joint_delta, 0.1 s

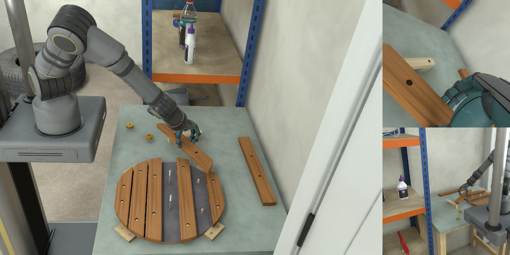R joints 57 37 47 123 32 9 -86, 465 -7 75, 0 1 -100, 83 56 1, 36, tips 13 14 104, 17 63 105, 3 63 105. Torso joints 572. Base. Camera 379 -878 759, 9 81 -58, 100 -6 7

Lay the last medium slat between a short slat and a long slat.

R528503450459516492537485t503530491i500480494m500489497 B500500500
